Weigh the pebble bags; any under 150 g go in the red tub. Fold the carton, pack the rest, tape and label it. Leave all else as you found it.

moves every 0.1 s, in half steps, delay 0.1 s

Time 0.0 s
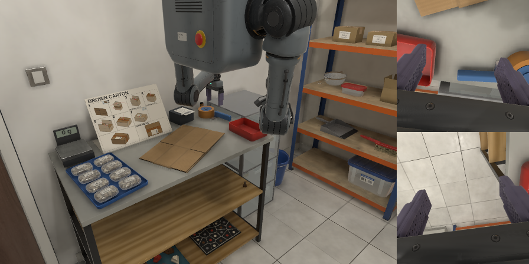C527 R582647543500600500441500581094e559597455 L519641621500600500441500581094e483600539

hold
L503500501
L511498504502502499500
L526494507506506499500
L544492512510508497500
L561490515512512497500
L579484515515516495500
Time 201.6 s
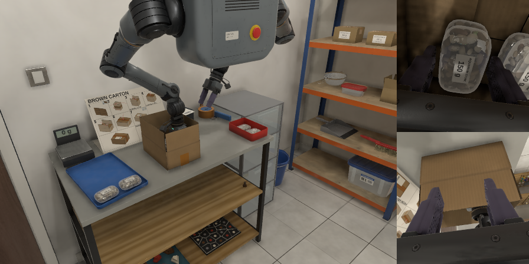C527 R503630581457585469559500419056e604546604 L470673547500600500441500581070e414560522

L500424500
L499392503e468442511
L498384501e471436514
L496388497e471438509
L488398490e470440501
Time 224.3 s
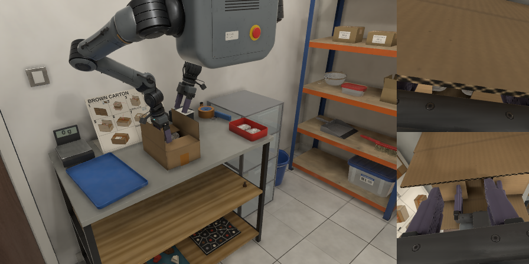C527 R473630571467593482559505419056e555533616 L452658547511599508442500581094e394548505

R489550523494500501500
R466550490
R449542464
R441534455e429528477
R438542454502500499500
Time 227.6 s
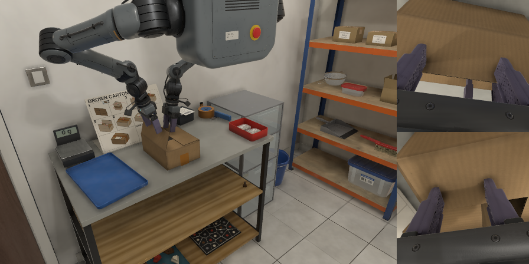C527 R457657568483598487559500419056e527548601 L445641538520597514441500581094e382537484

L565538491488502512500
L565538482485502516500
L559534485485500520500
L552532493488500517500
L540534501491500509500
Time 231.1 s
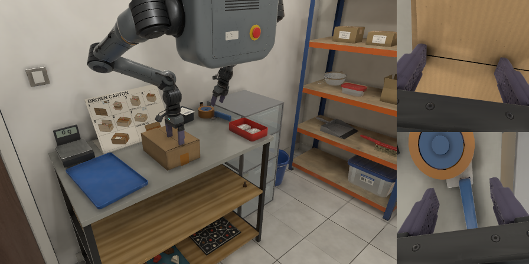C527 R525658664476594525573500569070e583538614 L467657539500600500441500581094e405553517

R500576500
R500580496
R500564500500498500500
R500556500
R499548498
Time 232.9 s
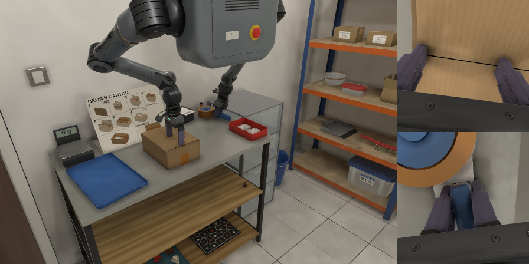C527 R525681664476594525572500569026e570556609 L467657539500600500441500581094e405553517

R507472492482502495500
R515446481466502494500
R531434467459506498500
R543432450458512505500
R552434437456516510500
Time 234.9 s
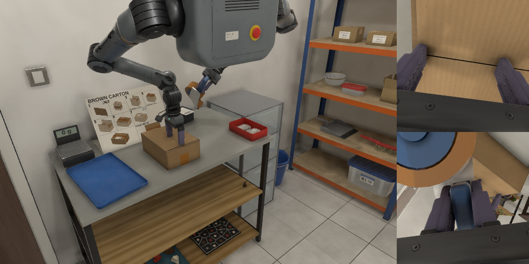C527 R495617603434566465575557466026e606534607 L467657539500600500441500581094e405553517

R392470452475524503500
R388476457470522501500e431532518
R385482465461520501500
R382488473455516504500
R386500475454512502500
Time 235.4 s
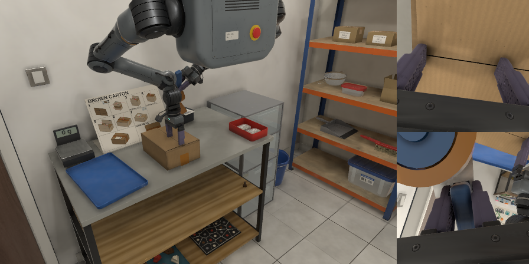C527 R464610591425554461564541435026e589543611 L467657539500600500441500581094e405553517

R390510480453510500500
R403526483460508499500
R414542484468506498500
R424554486473504495500
R436556487479502494500
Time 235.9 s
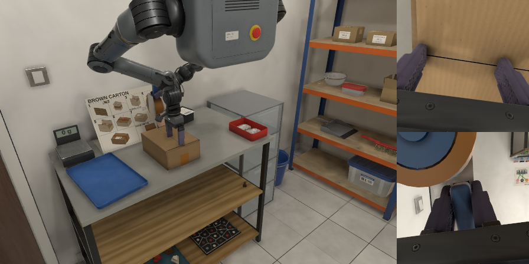C527 R436617585423536448559511420026e562559607 L467657539500600500441500581094e405553517

R464538491489500496500
R490512498
hold
hold
R505500493
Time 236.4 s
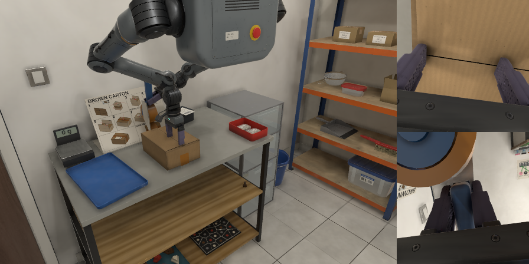C527 R429624584424534446559503419026e549563602 L467657539500600500441500581094e405553517

R510500484502500499500
R513500480
R514496482501500497500e517494507
R511480486
R508462489
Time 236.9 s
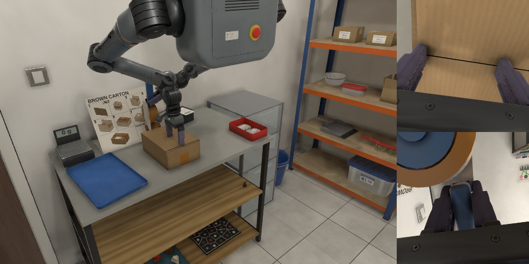C527 R431623580423536448558507419026e553563603 L467657539500600500441500581094e405553517

R505454493
R505452493
R506460490
R510470484
R515484477
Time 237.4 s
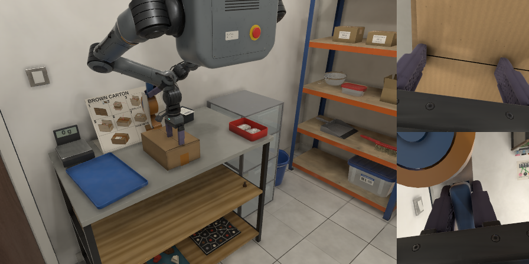C527 R432611580423536447558506419026e557559606 L467657539500600500441500581094e405553517

R521496474
R514502482
hold
hold
L499488498
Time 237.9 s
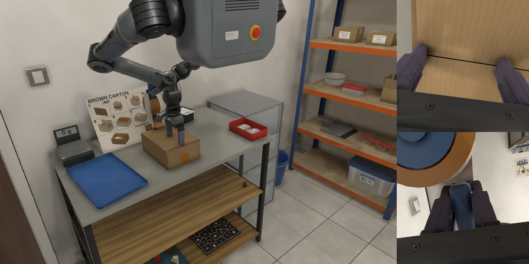C527 R435610575424536446559503419026e560560606 L467657539500600500441500581094e405553517

L496474495501500497500
L469478477509500487500e440472440
L443492456517500476500
L436502451519500475500
L449506458516500479500
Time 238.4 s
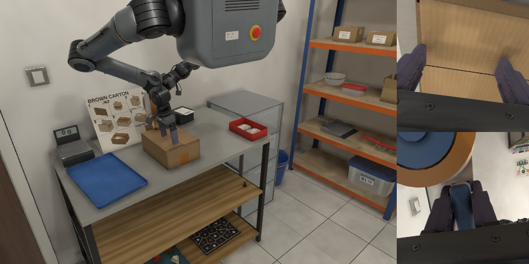C527 R434610575424536446559503419026e560560606 L459654532512599508441500581094e393549504

L472516478509500487500
R503500501 L490522494
R511500490 L500516500502500499500
R521500474
R532500456504498503500
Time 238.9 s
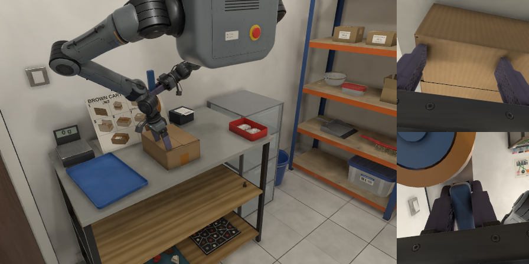C527 R436610574424536446559503419026e561560606 L454656528520597514441500581094e386547485

R542500444507500505500e541506498
R546500438511500508500
R546502440512500510500
R544504439514498511500
R544504439516498510500
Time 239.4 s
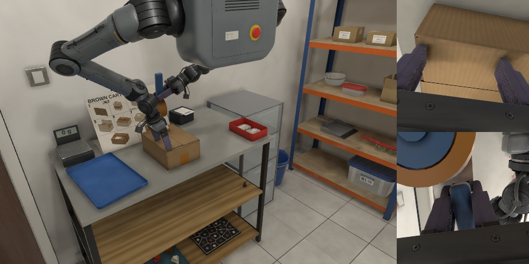C527 R447609558421535450558515420026e573562605 L454656528520597514441500581094e386547485

R546506440516500510500
R546506440517500512500
R546506438517500512500e534512483
R546506438514500511500
R545510441517498512500
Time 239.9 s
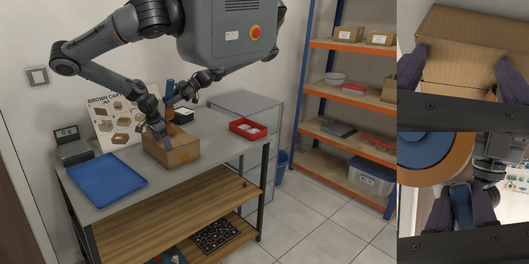C527 R459610542417534456555536424026e584566600 L454656528520597514441500581094e386547485

R543516442520498513500
R543520442520500515500
R543522442518500514500
R542522440517500512500
R543524442519500511500e521522465
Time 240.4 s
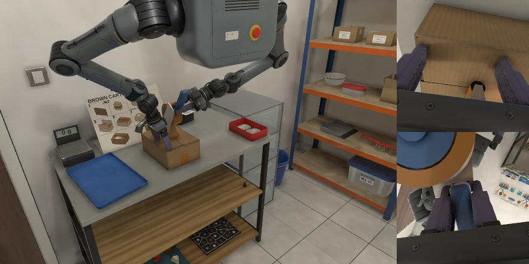C527 R471614526412529462547559434026e594572591 L454656528520597514441500581094e386547485

R545524441517498512500
R545522441517498512500
R542522440517500512500
R540524441520500513500
R540530445520500515500
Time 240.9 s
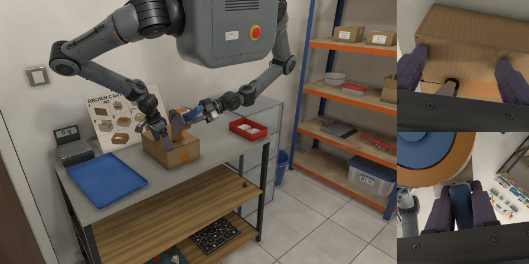C527 R483620510408523468537577448026e601579580 L454656528520597514441500581094e386547485

R537534449521500516500
R537536449521498516500e501522462
R537536449522498514500e498522463
R539536448522500514500e500522458
R537534449520500515500e499520456
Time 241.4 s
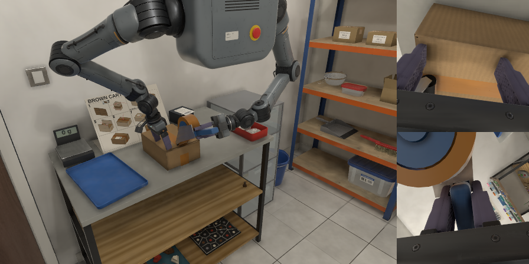C527 R493629495405514471523592468026e603585568 L454656528520597514441500581094e386547485

R528534462517500512500
R517532476513500509500
R512530483513500509500
R509530487513500509500
R505532493510500506500
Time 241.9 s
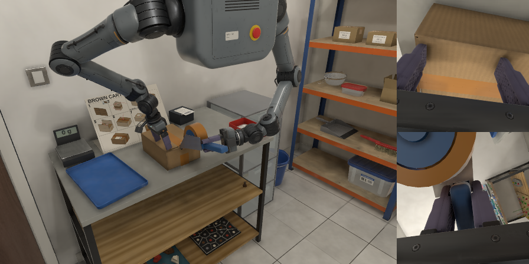C527 R500639487404508473513597482026e602589558 L454656528520597514441500581094e386547485

R502532499507500505500
R497532504
R496534506504500503500
R496534506504500505500
R496536506506500504500
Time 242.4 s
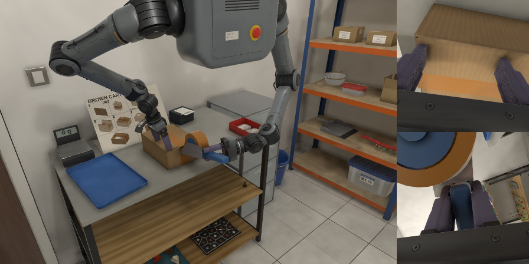C527 R500649486404506473511598485026e599592553 L454656528520597514441500581094e386547485

R496534506
R494522510500500500500
R485478523481502485500
R474432537461502470500
R466412550452500465500e524460586
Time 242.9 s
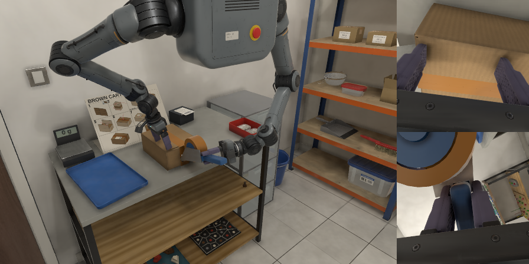C527 R498650488405513472520594473026e599593552 L454656528520597514441500581094e386547485

R460414555449500464500e514460584
R454424562449500464500e506462577
R454436565450500466500e496464571
R461452557460500473500e488470557
R474468537474500484500
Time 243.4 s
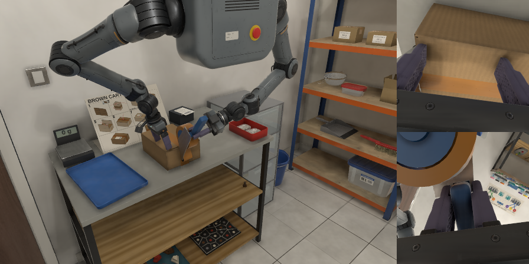C527 R487631504413530462549557434026e602582574 L454656528520597514441500581094e386547485

R499482503
R522490472507500505500
R536494451511500508500
R535496452508500507500
R521498470504500505500
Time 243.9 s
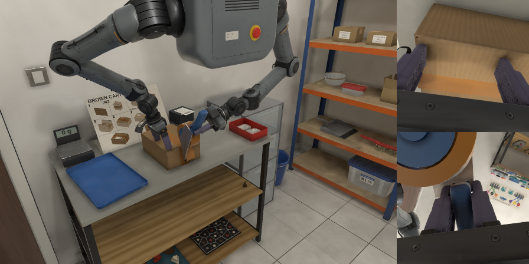C527 R490627500413531461550554432026e604580576 L454656528520597514441500581094e386547485

hold
R502498499
hold
hold
R500498500503500501500
R530498501516498501500 L494496501502498499460
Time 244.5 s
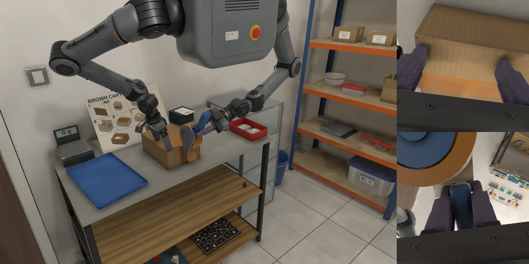C527 R492627498413530461549555433026e605581573 L454656528520597514441500581094e386547485

R581496503541494498500 L480476505503498496460
R614494507557492494500 L458462514505500491460e477456462
R614494516557490494500 L432462524509500487500
R595498532548488494500e559432511 L410464530512500483460
R575500555539488494500 L407466529514500482460
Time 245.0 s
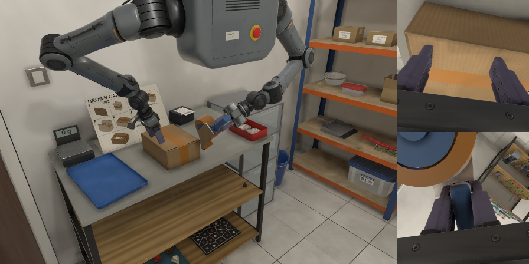C527 R513626500416546470555574460026e620570572 L444650531525595519441500581071e382539477

R557504577531488496500 L427472524512500488471
R544508590522490496500 L468488511
R533510604517490494500 L495498504
R524510613513490494500
R515512619509490496500
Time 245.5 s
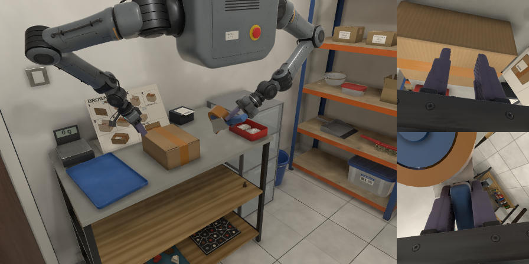C527 R529628521423558475562577487026e631547581 L430644536534591525441500581028e380533466

R515514622507490497500
R515512622507490497500
R515512622509490496500
R515512622509490496500
R515512622509490496500
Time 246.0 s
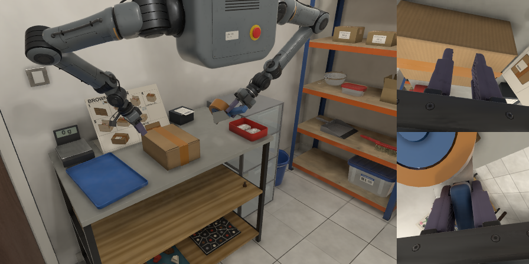C527 R533632554429564471567574498026e633531585 L430644536534591525441499581028e380533467

R515512624508490494500
R513512623508490494500
R513512623509490496500
R515512622507488497500
R515514622509490496500e464516535 L500500500499500498500
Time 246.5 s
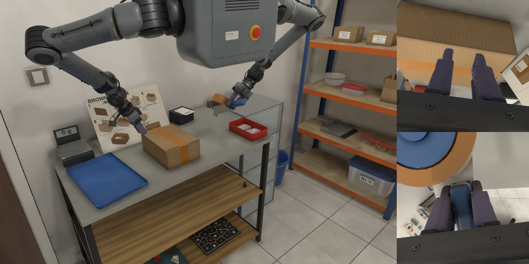C527 R537635588436570468571570510026e630531589 L430644536534591525441499581028e380533467

R513514623509490496500
R511518619510488493500
R510528613513488489500
R505542607519484484500
R501558599524480480500
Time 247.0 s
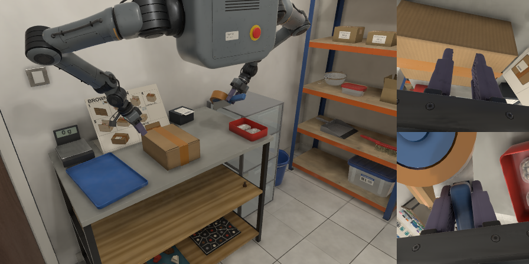C527 R541641621445577466574563523026e616537600 L430644536534591525441500581028e380533467

R493570592529480477500
R488576586533480475500
R478572579538480477500
R462564574541480484500
R452556570543482488500
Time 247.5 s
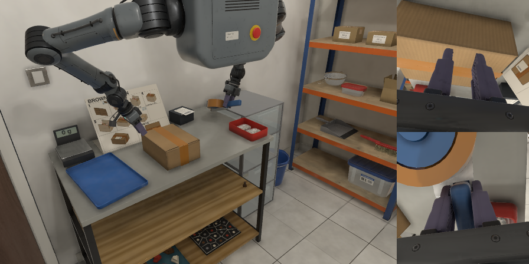C527 R538659646470593480578536550026e590545610 L430644536534591525441500581028e380533467

R448552567544484490500
R455550555541488493500
R472550534536494500500
R487548520531496505500
R494546514528498507500
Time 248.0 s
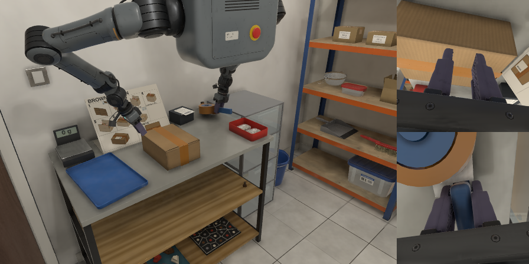C527 R526674662478597512573508568026e574555609 L430644536534591525441500581028e380533467

R493532508521498507500
R496516502512500506500
hold
hold
R501500497
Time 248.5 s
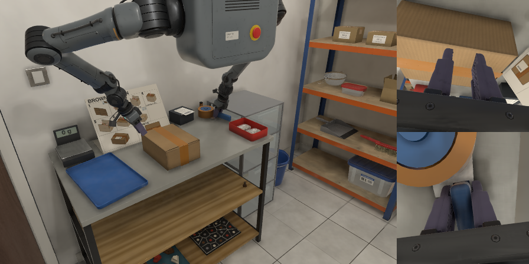C527 R525681664475593526572500569026e575560606 L430644536534591525441500581028e380533467

hold
hold
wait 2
L503502501
hold
hold
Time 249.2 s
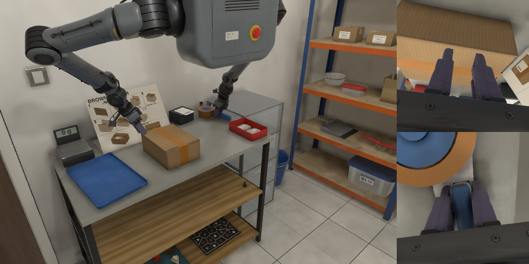C527 R525681664475593526572500569026e575560606 L430644536534591525441500581028e380534467

hold
R500502500500500500524
hold
hold
hold
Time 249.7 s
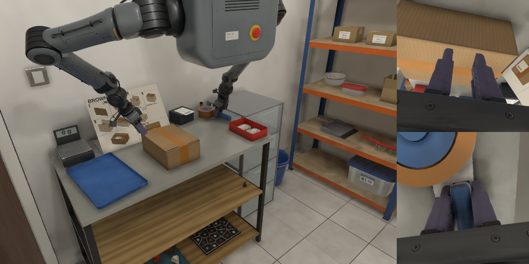C527 R525681664476593526572500569026e575560606 L430644536534591525441500581028e380534467

hold
hold
hold
hold
R500474500
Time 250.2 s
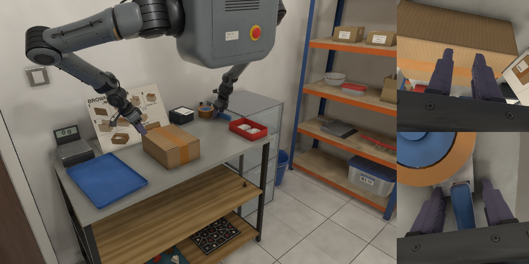C527 R525681664475593526572500569050e575560606 L430644536534591525441500581028e380534467

R500428500
R495400498497506504500e561430524
R481402489494518512500e558440514
R463416474490534520500e551460504
R450428462484550528500
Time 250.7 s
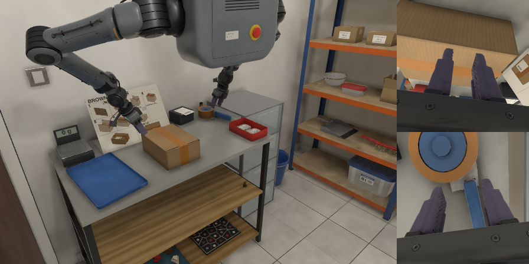C527 R522660662472592527579506562050e587548610 L430644536534590525441500581028e380534467

R442440457483560533500
R438452454482564536500
R436464455483564537500
R437478457483564537500
R438496454482564536500
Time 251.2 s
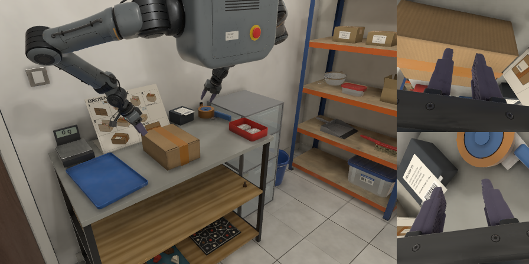C527 R506646650460586532591541506050e596547607 L430644536534591525441500581028e380534467

R438512454482564536500
R439522456483564537500
R440526458483564537500e469556477
R455522466487550528500
R480510485495524513500
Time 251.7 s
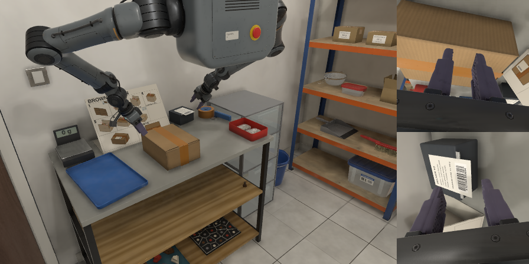C527 R489651638455577545558563449050e591560602 L430644536534591525441500581028e380534467

R499502498
hold
hold
R486524511500498500488
R476548523
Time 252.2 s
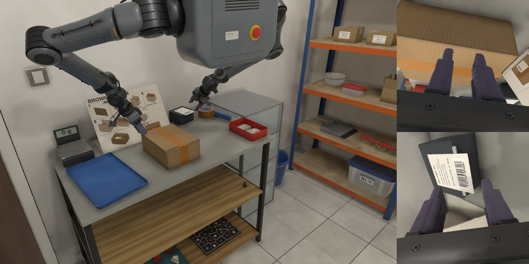C527 R488652637455576547553565445050e590563600 L430645536534591525441500581028e380534467

R470548521500498500500
R477540518
R485532519
R487526515
R491514509
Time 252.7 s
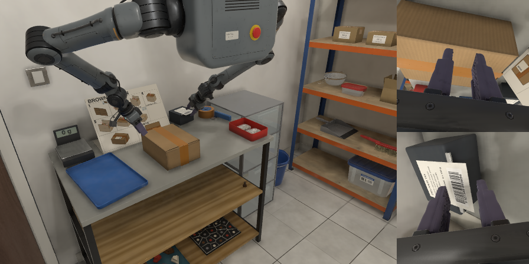C527 R481664643455576546553564445038e579569599 L430644536534591525441500581028e380534467

hold
hold
hold
hold
R500500500500498500462
hold
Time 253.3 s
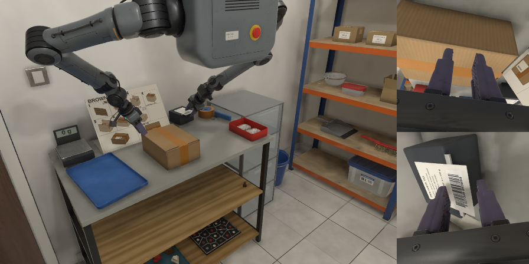C527 R481665644455576546553565445038e576570598 L430644536534591525441500581028e380534467

hold
hold
hold
hold
hold
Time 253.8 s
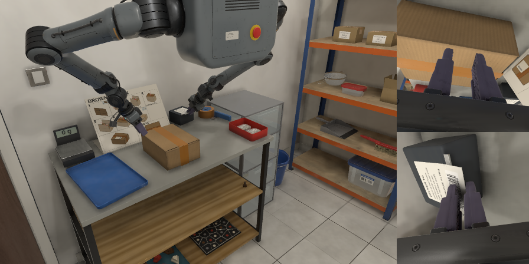C527 R481664643454576546554565446008e577570599 L431645536534591525441500581028e380534467

hold
R498504501
R499480503
R505452496
R515422481
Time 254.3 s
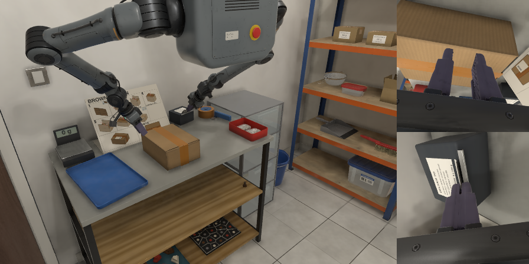C527 R480660645453575547553566447000e578568600 L430644537534591525441500581028e380534467

R518406473e549458519
R519414457e551460513
R523432433
R523450411
R513466398501502502500
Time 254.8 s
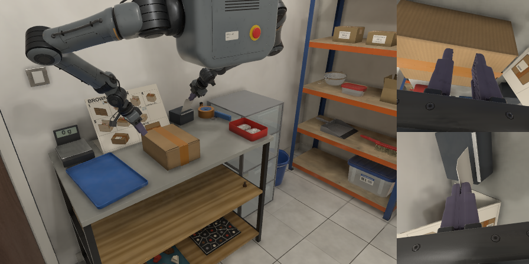C527 R485638634454576546554565446000e592559603 L430644536534590525441500581028e380534467

R495476393504504503500
R476486391504504505500
R458494391508504507500e449526500
R454500391508506507500e414518515
R454500396508506507500
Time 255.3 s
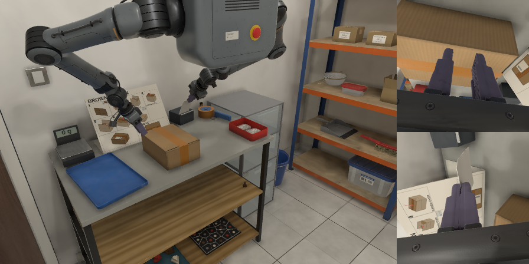C527 R482633605453573550550569447000e591563600 L430644536534591525441500581028e380534467

R455502402508506507500
R456502406508506507500
R456502404508506507500e296456492
R454502400510506506500
R452502397510506506500
